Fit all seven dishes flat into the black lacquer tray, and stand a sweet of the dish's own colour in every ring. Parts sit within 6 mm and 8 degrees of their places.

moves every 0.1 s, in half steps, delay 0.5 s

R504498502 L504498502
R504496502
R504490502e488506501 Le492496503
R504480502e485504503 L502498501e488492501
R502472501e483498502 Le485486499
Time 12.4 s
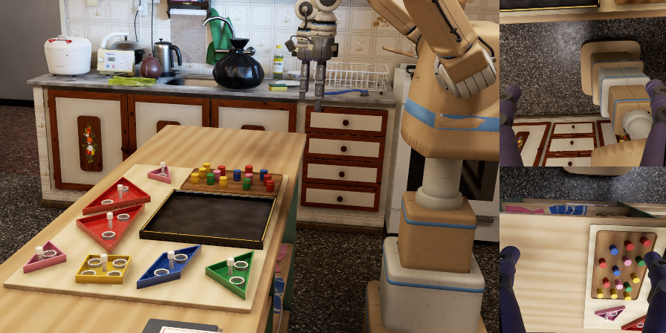C519 R543587677500600500485500401126t500426646i500574647e586508713 L545576598500600500515500599126t500575646i500426647e578499553

R504466502e487490500 Le483484498
R504462502e488482501 Le480480499
R504460502e492474498 Le480480499
R504460502e496468495 Le480478499
R504460500e498466495 Le481480501
R504462500e500468496 Le484482501
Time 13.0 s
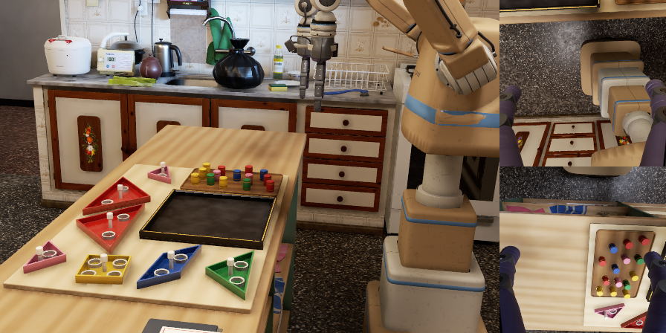C519 R543584677500600500485500401126t500426646i500574647e584508714 L545577598501600500515500599126t500575646i500426647e576497552

R504468502e500472496 Le486486502
R504476502e499480497 L504496502e488490501
R504484502e497488496 Le492494503
hold
hold
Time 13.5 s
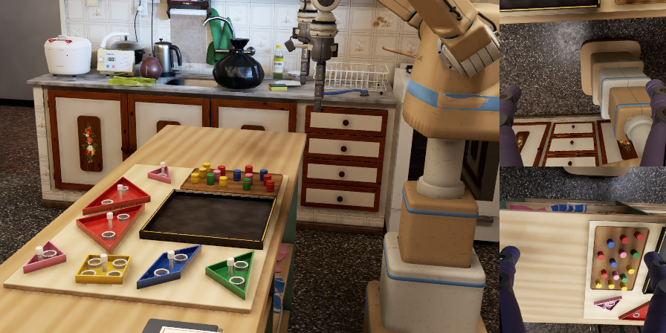C519 R543574677500600500485500401126t500426646i500574647e583501714 L545577598501600500515500599126t500575646i500426647e572491552

hold
hold
B500501499
R504498502 B499505493
B496511484
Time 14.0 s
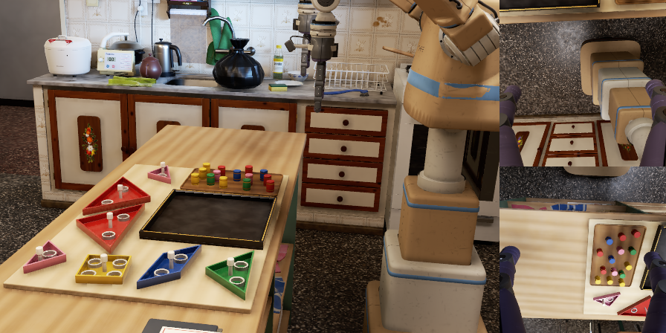C519 R543569677500600500485500401126t500426646i500574647e583496714 L545577598501600500515500599126t500575646i500426647e570489552

B494518473
B492526462
B491532453
L502498496 B489539444
B488544436
B488549429
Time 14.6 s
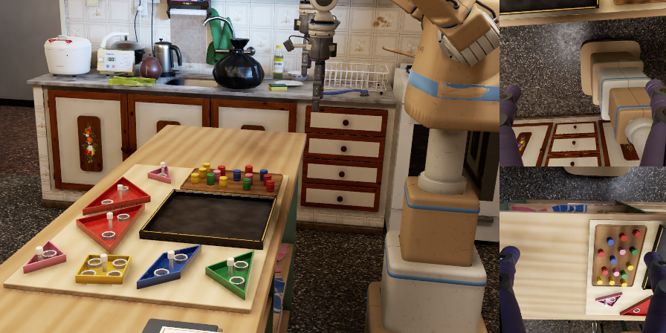C519 R545570678500600500482500402126t500426646i500574647e584496713 L544577598501600500518500598126t500575646i500426647e569489551

B487553423
B486556420
B485558417
B485558416
B486557416
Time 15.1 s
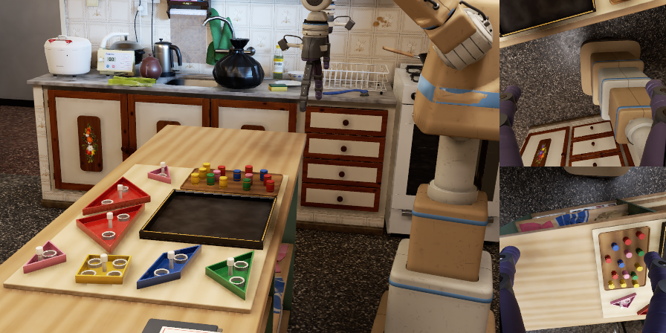C519 R555569675500600500463500407126t500426646i500574647e599496703 L539576597500600500537500593126t500575646i500426647e556489547

B486558416
B486556420
B487552426
B488547431
B488543436
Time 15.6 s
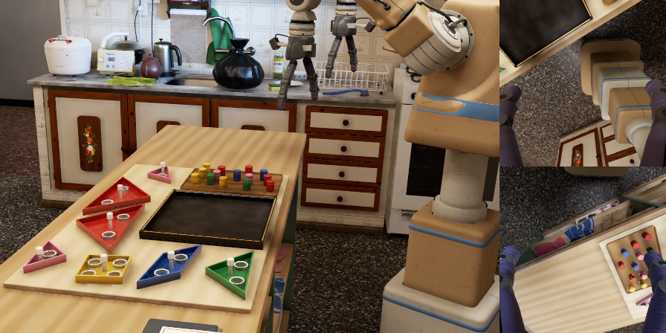C519 R569569667500600500438500421126t500426646i500574647e620496682 L532576597500600500562500579126t500575646i500426647e533489545

B490537445
B492531456
B493525465
B494517475
B497509486
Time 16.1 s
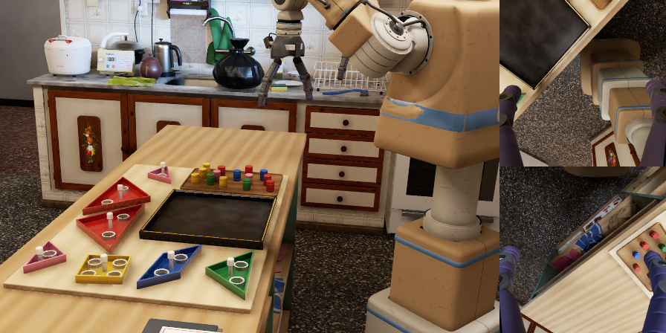C519 R580569657500600500419500441126t500426646i500574647e633496657 L525577600500600500581500559126t500575646i500426647e511489549

hold
hold
hold
hold
hold
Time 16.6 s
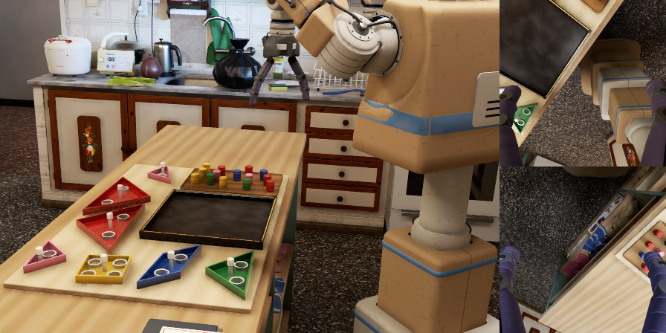C519 R584569651500600500412500453126t500426646i500574647e637496643 L522577602500600500588500548126t500575646i500426647e501489554

hold
hold
hold
L500502500t500489500i500511500
L494512499502498501500t500488500i500512500
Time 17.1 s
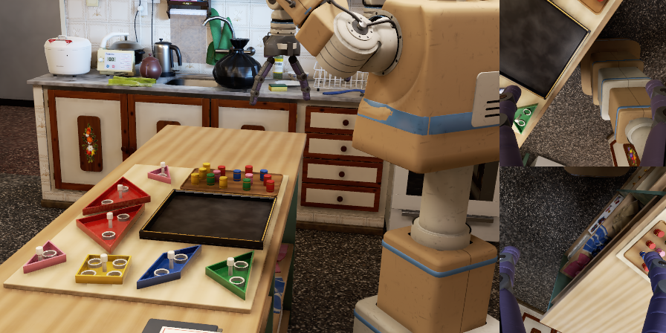C519 R584569651500600500412500453126t500426646i500574647e637496642 L522577602500600500588500547126t500575646i500426647e500489554

L479532501502496501500t500489500i500511500
L463554501504492502500t500492499i500510499
L440578503505488503500t500494500i500511500
L423594501509484505500t500495500i500511500e444580500
L405606496508482506500t500494500i500512500e435600491
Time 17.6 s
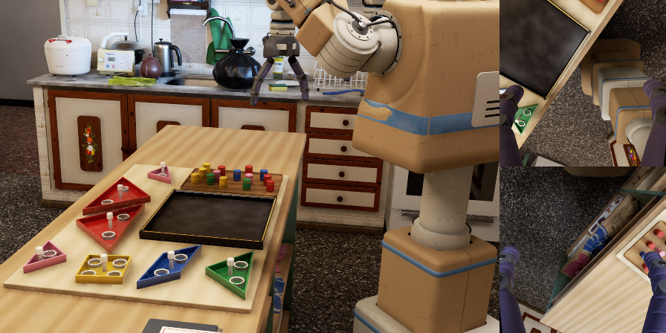C519 R584569651500600500412500453126t500426646i500574647e637496642 L521577603500600500588500547120t500568647i500432647e500489554

L394612492510480507500t500493500i500512500e438608481
L390610486510480507500t500492500i500512500e448600471
L391606480509482509500t500492500i500512500e455596461
L387600471509482509500t500492500i500512500e464596457
L387584466509480509500t500492500i500512500e472576449
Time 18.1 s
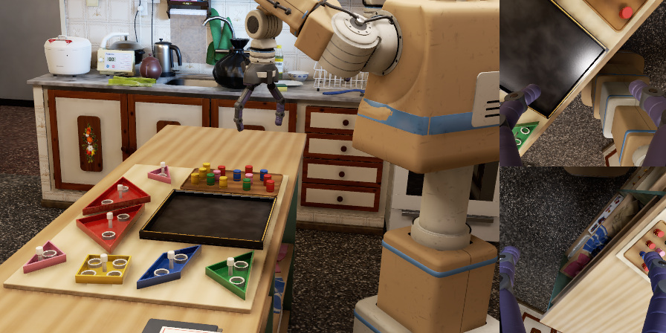C519 R584569652500600500412500453126t500426646i500574647e637496642 L507596603498600504583499556091t500556646i500449647e492500555

L381560456511480510500t500492500i500512500
L381536452510480512500t500489500i500505500
Re494502499 L385514445508480511500t500488500i500506500e487528442
L383502435506480510500t500488500i500503500
L383496426506480510500t500498500i500506499
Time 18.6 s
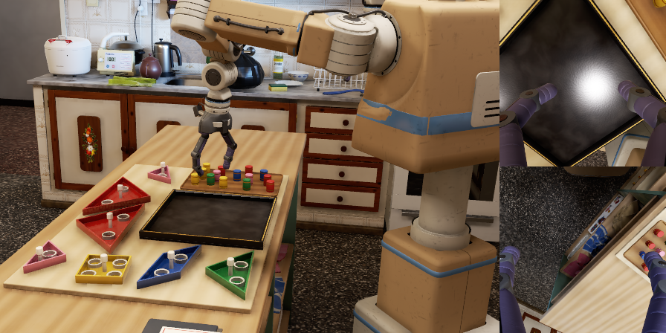C519 R584569651500600500412500453126t500426646i500574647e637496642 L479623599492599509573500569061t500544646i500467647e479525547

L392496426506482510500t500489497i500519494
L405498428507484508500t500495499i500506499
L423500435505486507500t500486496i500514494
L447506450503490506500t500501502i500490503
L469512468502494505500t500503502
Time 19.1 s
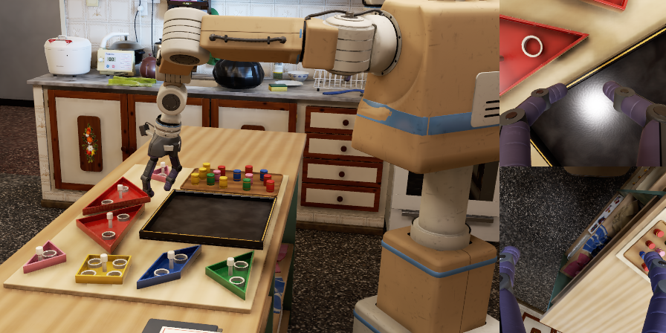C519 R584569651500600500412500453126t500426646i500574647e637496642 L448631585482598513560500580035t500528646i500477647e475535532

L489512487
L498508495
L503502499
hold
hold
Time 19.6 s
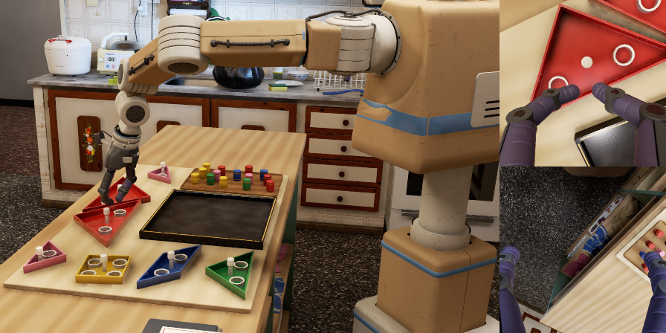C519 R584569651500600500412500453126t500426646i500574647e637496642 L426632569475596515550500587017t500519645i500486644e474537522

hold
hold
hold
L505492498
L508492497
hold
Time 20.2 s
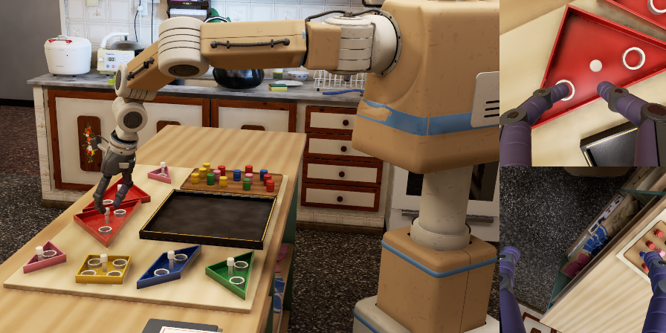C519 R584569651500600500412500453126t500426646i500574647e637496642 L425634568474596514549500587029t500523646i500478647e474538522

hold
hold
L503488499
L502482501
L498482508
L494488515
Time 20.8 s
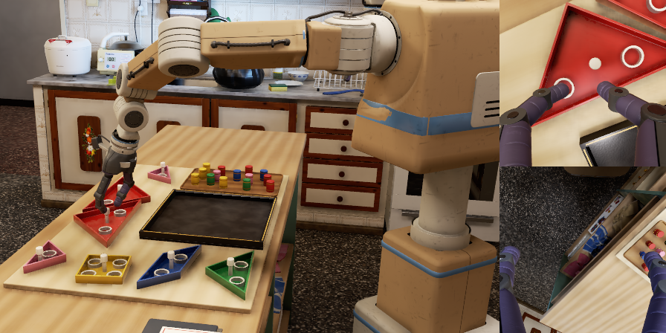C519 R584569651500600500412500453126t500426646i500574647e637496642 L426634568474596514549500587029t500523646i500478647e474538521

L489496526
L483502532
L487508525
L496510512
L502506501
hold
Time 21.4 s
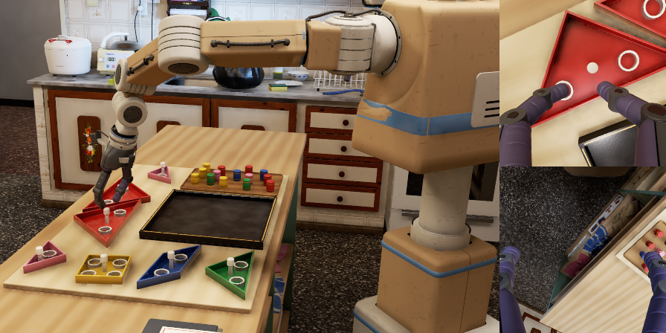C519 R584569651500600500412500453126t500426646i500574647e637496642 L425632569475596515549500587029t500523646i500478647e474537522

hold
hold
L504506500t500494500i500505500
L504516500
L504522500t500494500i500505500
